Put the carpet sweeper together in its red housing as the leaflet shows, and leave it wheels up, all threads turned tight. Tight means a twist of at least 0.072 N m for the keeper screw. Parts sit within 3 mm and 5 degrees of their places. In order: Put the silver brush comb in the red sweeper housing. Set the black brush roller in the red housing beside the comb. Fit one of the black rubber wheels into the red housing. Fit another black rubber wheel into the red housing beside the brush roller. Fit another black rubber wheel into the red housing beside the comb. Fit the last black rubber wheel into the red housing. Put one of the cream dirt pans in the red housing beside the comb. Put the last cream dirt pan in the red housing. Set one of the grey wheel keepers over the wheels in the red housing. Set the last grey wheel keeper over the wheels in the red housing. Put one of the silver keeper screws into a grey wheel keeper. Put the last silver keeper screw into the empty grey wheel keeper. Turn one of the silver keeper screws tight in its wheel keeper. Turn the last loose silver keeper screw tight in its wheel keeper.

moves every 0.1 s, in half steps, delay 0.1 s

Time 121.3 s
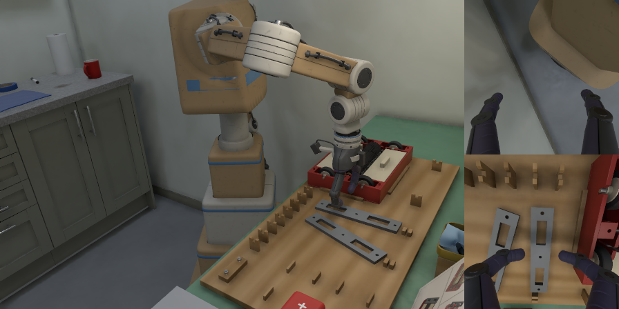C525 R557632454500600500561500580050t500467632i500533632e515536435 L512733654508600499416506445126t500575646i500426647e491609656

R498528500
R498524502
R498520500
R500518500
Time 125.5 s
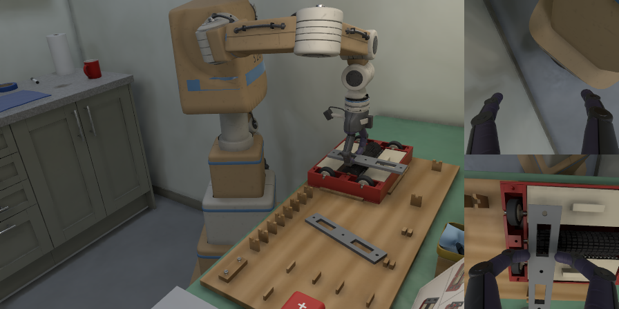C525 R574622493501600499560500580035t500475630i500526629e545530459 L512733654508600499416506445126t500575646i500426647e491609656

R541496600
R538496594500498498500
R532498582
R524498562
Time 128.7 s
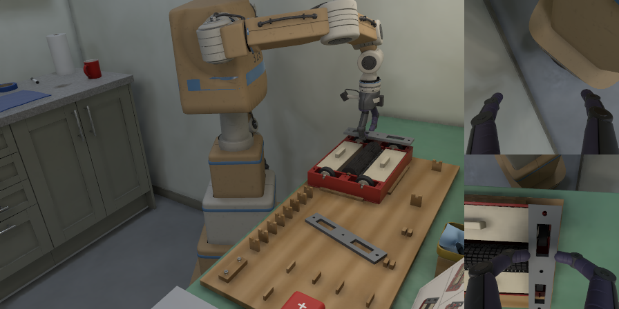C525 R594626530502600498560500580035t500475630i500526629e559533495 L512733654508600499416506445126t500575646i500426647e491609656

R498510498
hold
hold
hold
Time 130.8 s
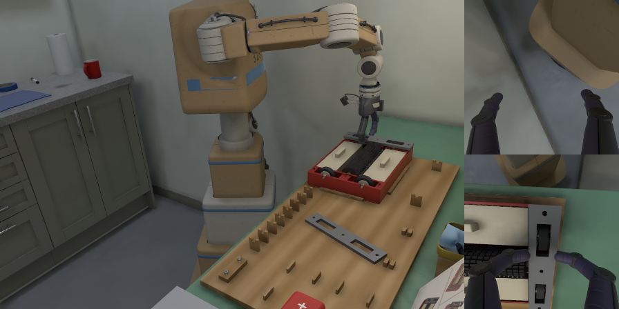C525 R593629530502600498560500580035t500475630i500527630e560536496 L512733654508600499416506445126t500575646i500426647e491609656

hold
hold
R498496500t500511495i500483494
R498494500t500504498i500494498
Rt500499500i500501500e500490504
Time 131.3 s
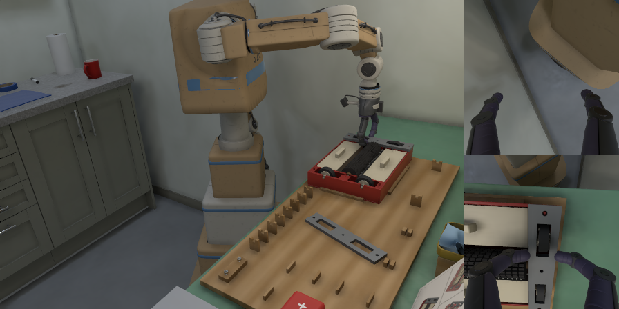C525 R594629531502600498560500580035t500475630i500527630e560536496 L512733654508600499416506445126t500575646i500426647e491609656

R498492498t500497500i500503500
Rt500495501i500504500
Rt500493501i500506502
Ri500504502
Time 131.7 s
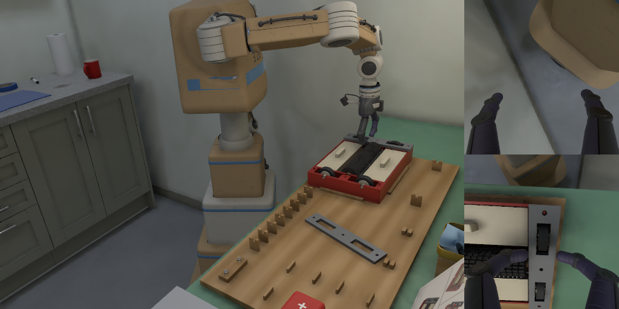C525 R594628531502600498560500580045t500470630i500531631e560534496 L512733654508600499416506445126t500575646i500426647e491609656

Rt500497501i500502501
hold
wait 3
R496480498
R496460496
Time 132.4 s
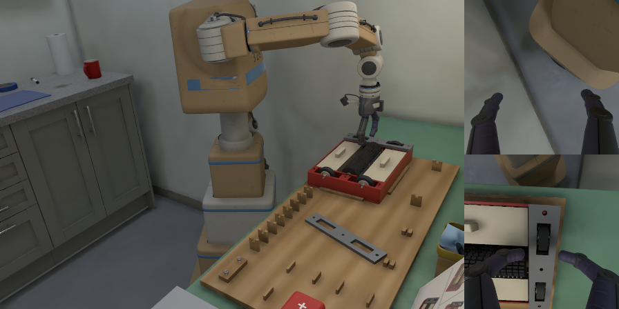C525 R594627530502600498560500580050t500467631i500533632e560534496 L512733654508600499416506445126t500575646i500426647e491609656

R490448482
R478448466500502500500
R464466434500506500500
R454486412502510502500
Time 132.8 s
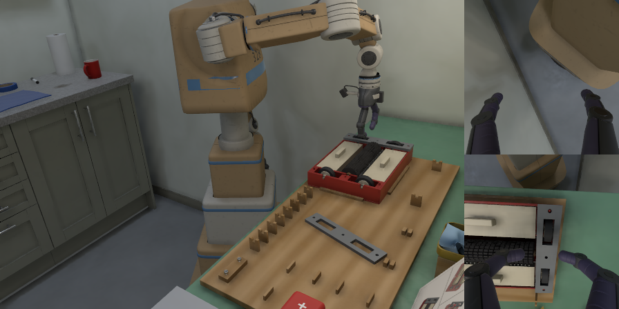C525 R591619526503600498561500579050t500467631i500533632e557527486 L512733654508600499416506445126t500575646i500426647e491609656

R447498398502512502500
R445498394502510502500e455494398
R443498394500510502500
R443498394500510502500
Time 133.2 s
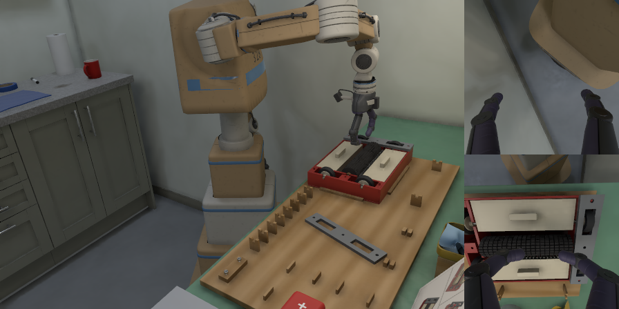C525 R581618505502600499567499575050t500467631i500533632e548527465 L512733654508600499416506445126t500575646i500426647e491609656

R443498396500510502500
R445498394500512502500
R445498396500512502500
R445498392500510502500e414502432
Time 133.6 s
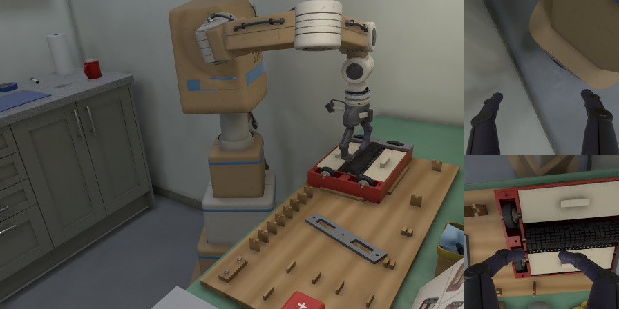C525 R568618481501600500573499568050t500467631i500533632e533528447 L512733654508600499416506445126t500575646i500426647e491609656

R445498394500510502500
R445498396500510502500
R443498396500512500500
R445498398498510500500
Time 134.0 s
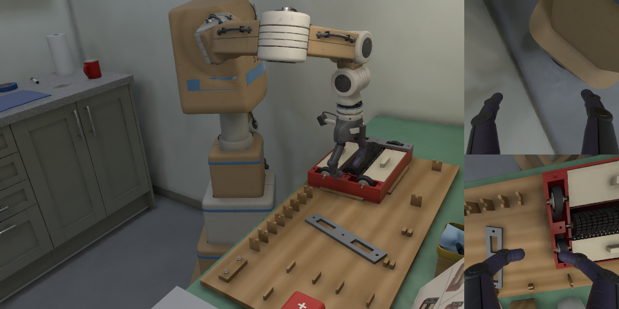C525 R559618461501600501577499564050t500467631i500533632e513530435 L512733654508600499416506445126t500575646i500426647e491609656

R447498398498510502500
R448502402498510502500
R460520426498508502500
R472540450498506500500
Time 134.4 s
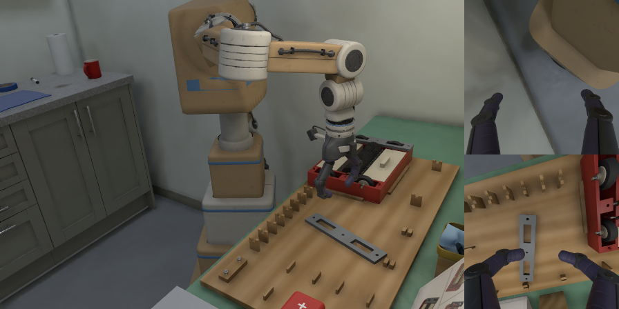C525 R548619441501600501581499558050t500467631i500533632e498534431 L512733654508600499416506445126t500575646i500426647e491609656

R484544476
R494536492
R498518502
R498504502500500500500
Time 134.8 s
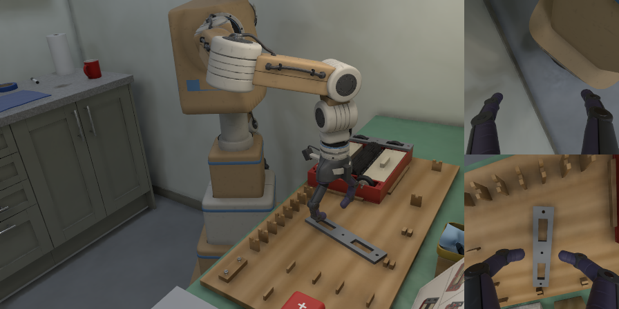C525 R545628436500600500582500557050t500467631i500533632e498537430 L512733654508600499416506445126t500575646i500426647e491609656

hold
R500496502
hold
hold
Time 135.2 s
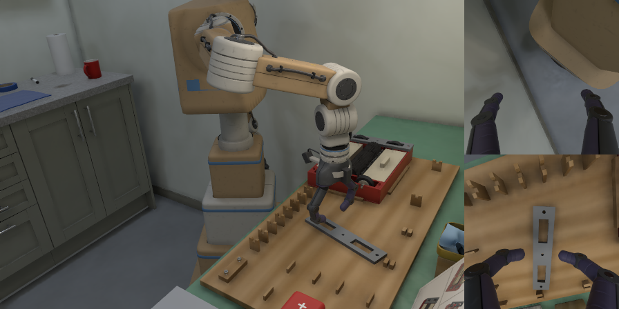C525 R546628436500600500582500557050t500467631i500533632e498537430 L512733654508600499416506445126t500575646i500426647e491609656

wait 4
R498496504
R498496506
hold
hold
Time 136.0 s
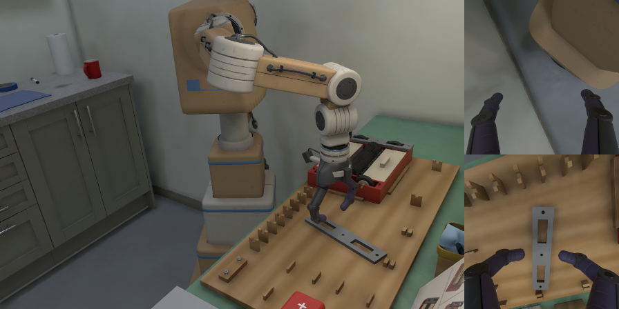C525 R546628436500600500582500557050t500467631i500533632e498537430 L512733654508600499416506445126t500575646i500426647e491609656

hold
R500512502
R500528502
R500534502
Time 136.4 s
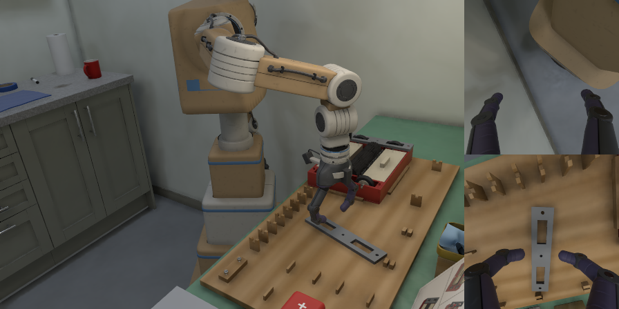C525 R546631436500600500582500557050t500467631i500533632e499537431 L512733654508600499416506445126t500575646i500426647e491609656

R498530502
R498526502498498498500
R498522502
R498520502
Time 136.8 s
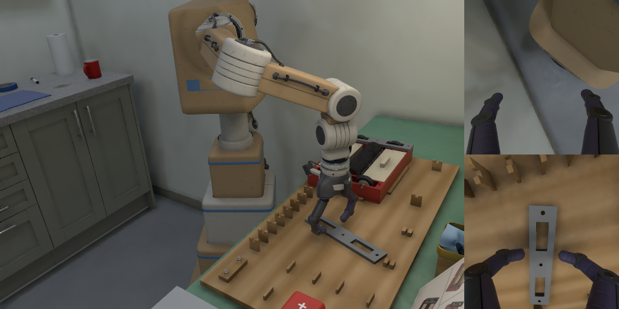C525 R546638436500600500582500557050t500467631i500533632e501539431 L512733654508600499416506445126t500575646i500426647e491609656

R498518502
R498510502
R498502502
Rt500512499i500488499
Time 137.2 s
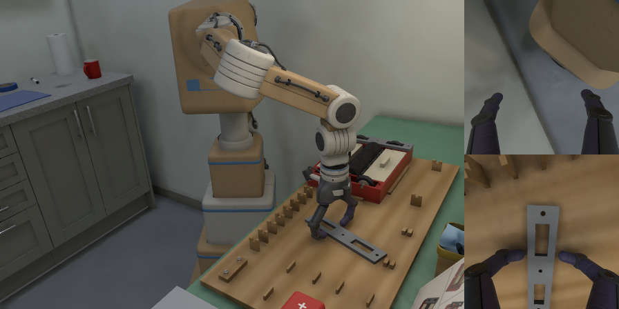C525 R546640436500600500582500557050t500467631i500533631e502540431 L512733654508600499416506445126t500575646i500426647e491609656

hold
hold
Rt500501499i500496499
Rt500507496i500487494
Rt500512494i500479490
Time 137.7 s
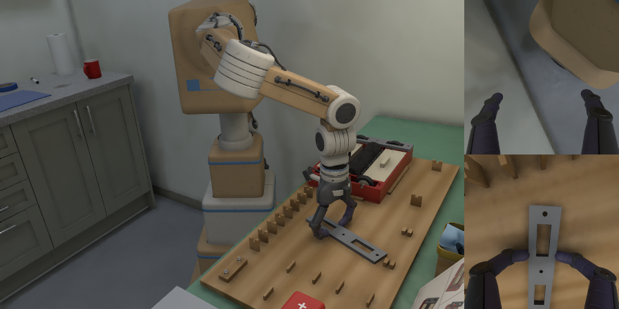C525 R546640436500600500582500557036t500474630i500527630e502540431 L512733654508600499416506445126t500575646i500426647e491609656

Rt500515493i500477488
Ri500477489
hold
hold
R498482502
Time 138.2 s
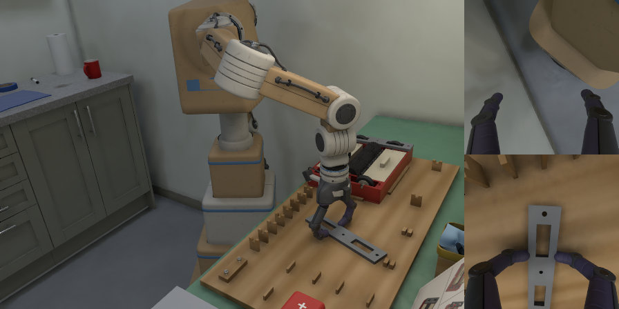C525 R546640436500600500582500557035t500475629i500526629e502540431 L512733654508600499416506445126t500575646i500426647e491609656

R498466502
R500460502
R498462502
R498474502
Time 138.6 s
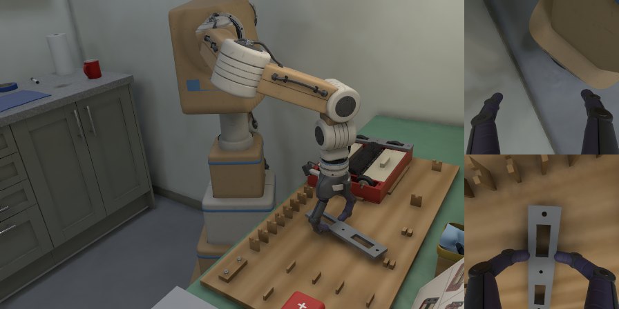C525 R546634436501600500582500557035t500475630i500526629e499538431 L512733654508600499416506445126t500575646i500426647e491609656

hold
hold
hold
hold
hold
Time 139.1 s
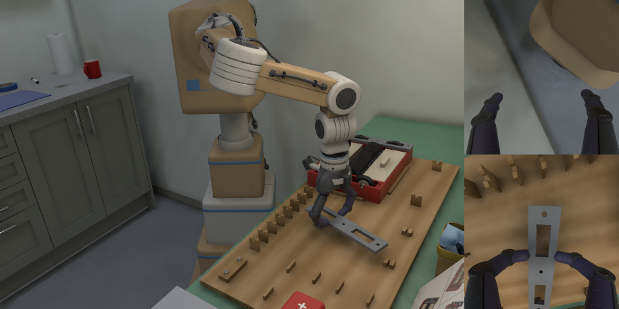C525 R546633436500600500582500557035t500475630i500526629e499538431 L512733654508600499416506445126t500575646i500426647e491609656

hold
R500478502
R500460504
R500446516500498500500
R502444534500492500500
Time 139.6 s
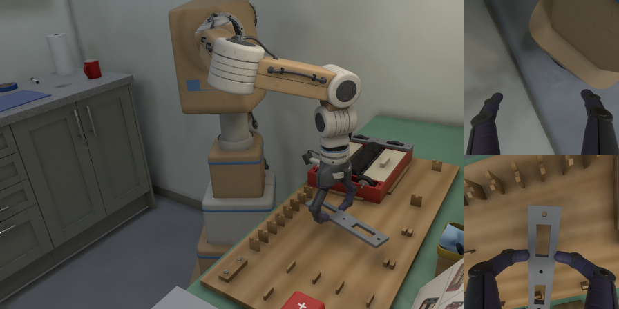C525 R546627437501600500582500558035t500474630i500526629e497537430 L512733654508600499416506445126t500575646i500426647e491609656

R506460562500484500500
R508482588498478500500
R509496604498474500500
R511500606500474500500
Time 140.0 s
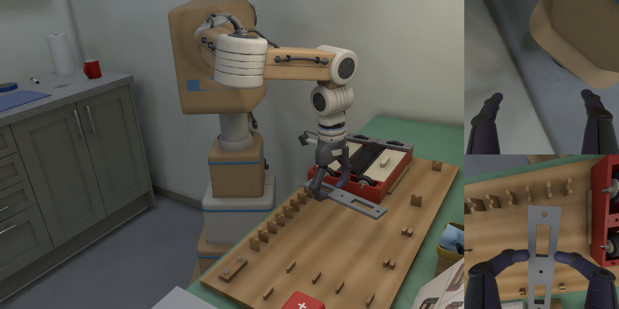C525 R548622456501600498571500570035t500475630i500526629e503535431 L512733654508600499416506445126t500575646i500426647e491609656

R509500600500476500500
R508500586500480500500e564488522
R504500568500484500500e554482520
R502498546502488500500e536488518
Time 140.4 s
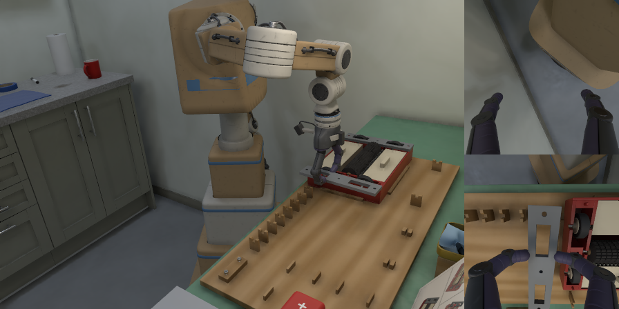C525 R549623471501600498562501579035t500474630i500526629e517533436 L512733654508600499416506445126t500575646i500426647e491609656

R502496524e516494508
hold
hold
hold
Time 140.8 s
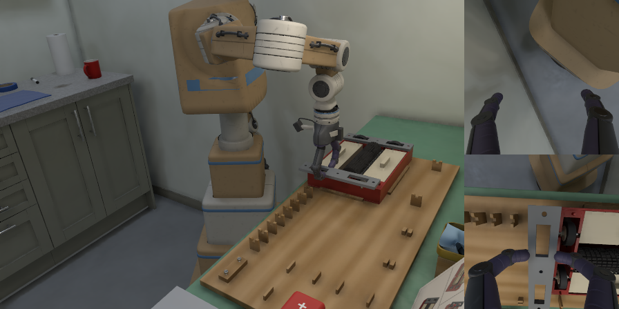C525 R550623473501600499560500580035t500474630i500526629e519532437 L512733654508600499416506445126t500575646i500426647e491609656

hold
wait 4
R506500514
R516502526498500498500
R526502536
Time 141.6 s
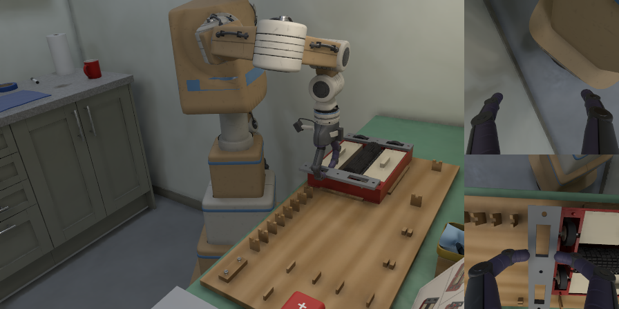C525 R551623476502600499560500580035t500474630i500526629e522532439 L512733654508600499416506445126t500575646i500426647e491609656

R530502540
R526502536
R518500528
R508498516
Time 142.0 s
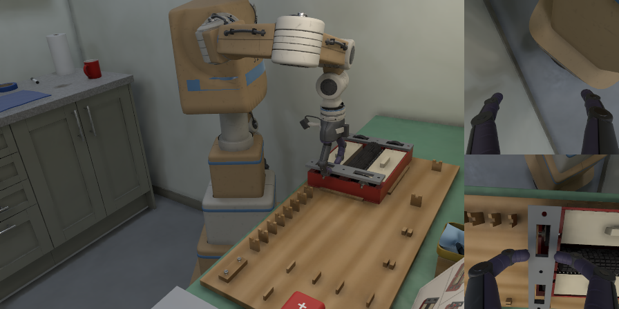C525 R556624482502600498560500580035t500474630i500526629e530532444 L512733654508600499416506445126t500575646i500426647e491609656

hold
hold
hold
hold
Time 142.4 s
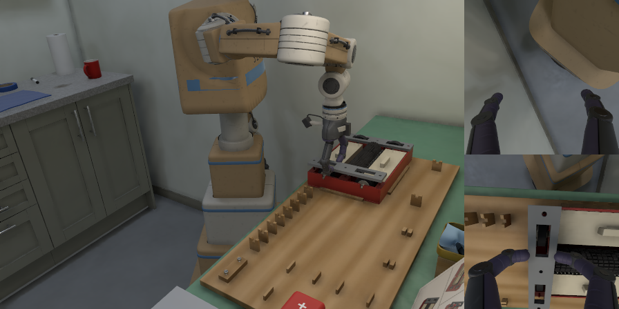C525 R557624483502600498560500580035t500474630i500526629e531532444 L512733654508600499416506445126t500575646i500426647e491609656

R498498500
R498498498498500500500
Rt500515492i500478490
hold
hold
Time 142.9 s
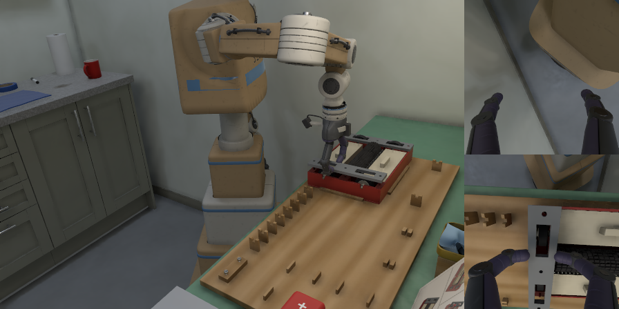C525 R557625483502600497560501580035t500475630i500526630e531532444 L512733654508600499416506445126t500575646i500426647e491609656

R498506500
R498514500
R498516500
R500514502
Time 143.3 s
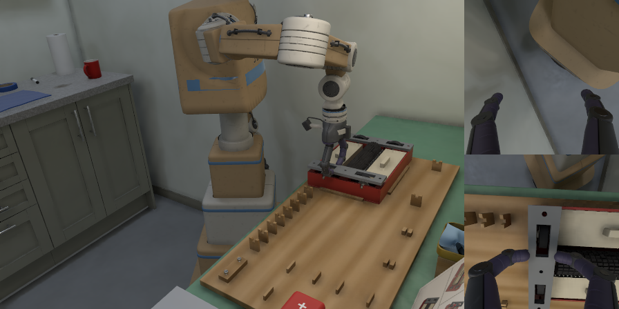C525 R557627483502600497560501580035t500475630i500526630e531534445 L512733654508600499416506445126t500575646i500426647e491609656

R498512502
R498508502
R498504500
hold
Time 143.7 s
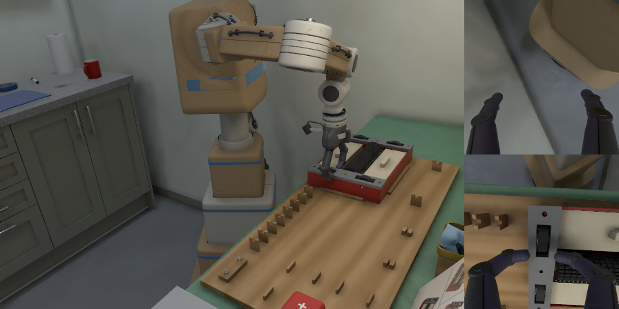C525 R557629483502600497560501580035t500475629i500526630e532535445 L512733654508600499416506445126t500575646i500426647e491609656

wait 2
R498496500t500510496i500484495
R498494500t500502499i500496499
R498492500t500498500i500501500
Rt500496500i500503499
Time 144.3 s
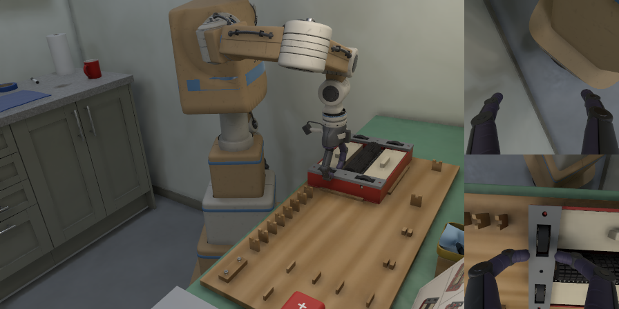C525 R557629483502600497560501580037t500474630i500528631e531535445 L512733654508600499416506445126t500575646i500426647e491609656

R498494500t500494501i500505502
Rt500493501i500506502
Rt500496502i500504502
Rt500498501
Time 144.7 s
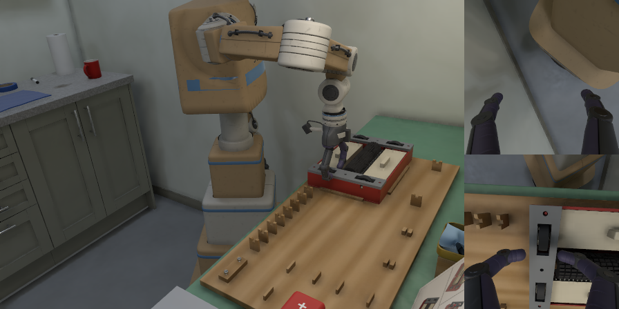C525 R557629483502600497560501580050t500467631i500533632e531535445 L512733654508600499416506445126t500575646i500426647e491609656

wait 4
R498486502t500512498i500488498
R498472502
R498460502t500510499e496472500
R498456502t500504500i500494500
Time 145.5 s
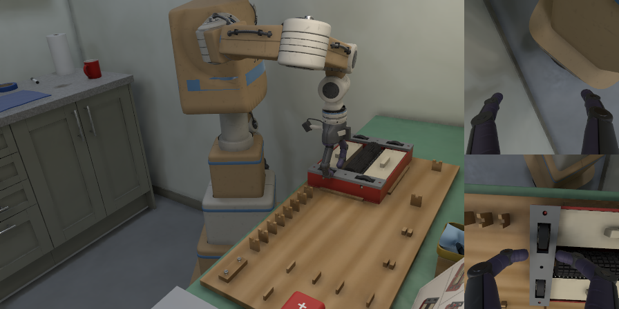C525 R557624483502600497560501580029t500478630i500523631e531532444 L512733654508600499416506445126t500575646i500426647e491609656

R498462500t500502500i500495500
R498470500i500495500e498476504
R498484500t500502500i500495500
R498492502t500503500i500497500
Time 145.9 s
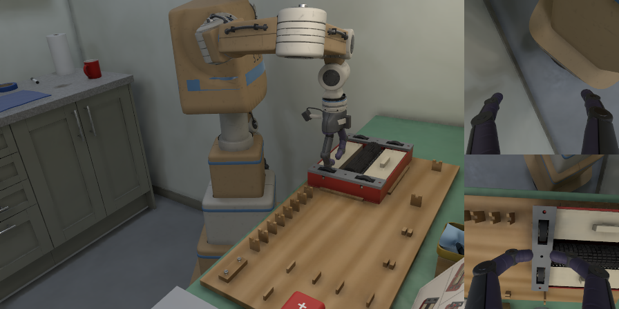C525 R557619483502600497560501580022t500480630i500518631e530527444 L512733654508600499416506445126t500575646i500426647e491609656

Rt500503500
Rt500502499i500495498
Rt500502500i500499500
Rt500501499i500496498
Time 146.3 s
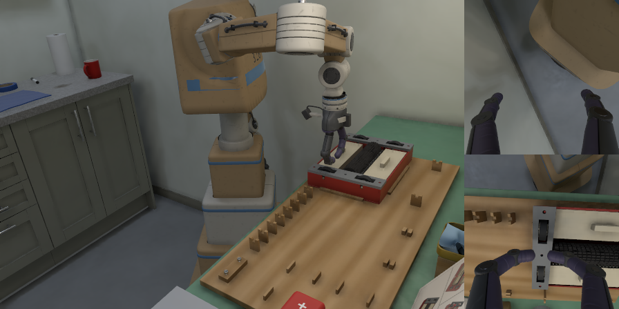C525 R557618483502600497560501580014t500483630i500514630e530527444 L512733654508600499416506445126t500575646i500426647e491609656

R500498502t500501501i500502501
hold
hold
hold
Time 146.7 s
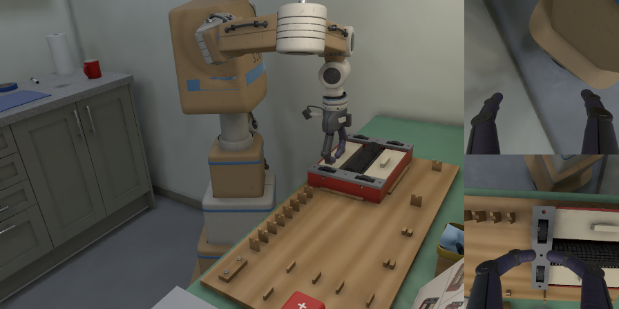C525 R557618483502600497560501580015t500484630i500515631e530527445 L512733654508600499416506445126t500575646i500426647e491609656

B500499496
B499499486
B498498470
B497497454
B496496442
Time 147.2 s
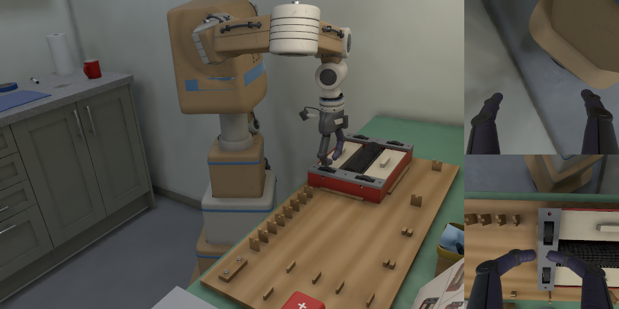C525 R549618477502600497566501575015t500484630i500516631e519527441 L517733651508600498412506452126t500575646i500426647e497609655

B495495434
B495494427
B495494425
B494495428
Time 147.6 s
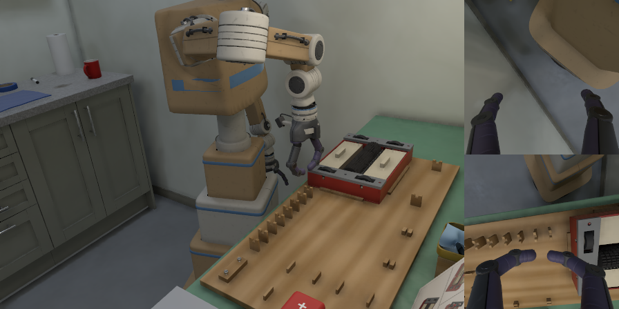C525 R530618467501600497578501563015t500484630i500516631e490527436 L528733644508600497406506468126t500575646i500426647e511609650

B495496436
R498496504 B496496445
B497497459
B498498475
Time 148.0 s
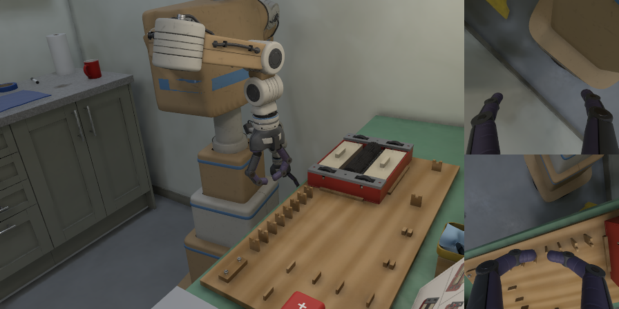C525 R507618460501600497588501547015t500484630i500516631e466527437 L538733634507600495401506486126t500575646i500426647e521609645

hold
hold
hold
hold
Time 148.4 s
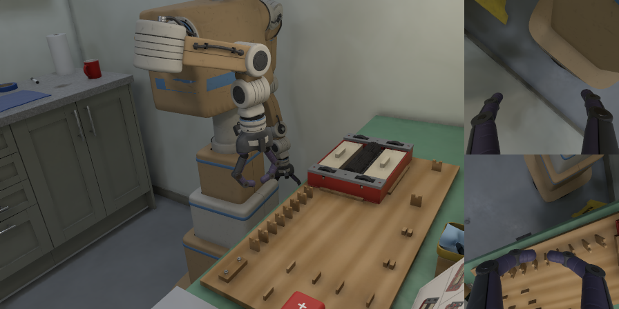C525 R505618459501600497589501546015t500484630i500516631e464527437 L539733633507600495401506487126t500575646i500426647e522609644

hold
R496498492498514492500
R492500482498530484500
R488502472496550476500
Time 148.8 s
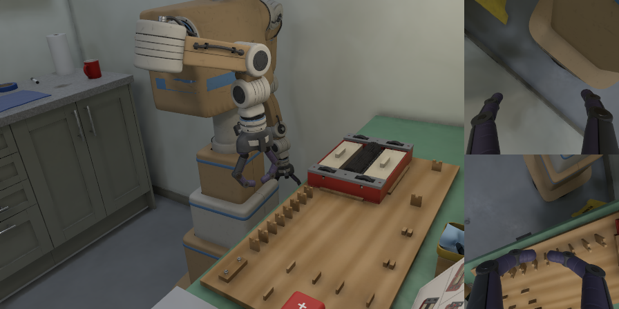C525 R505618458504600496592498540015t500484630i500516631e460528436 L539733633507600495401506487126t500575646i500426647e522609644

R486502462494564468500
R484504454492578460500
R482506450492584456500
R482506450498586452500
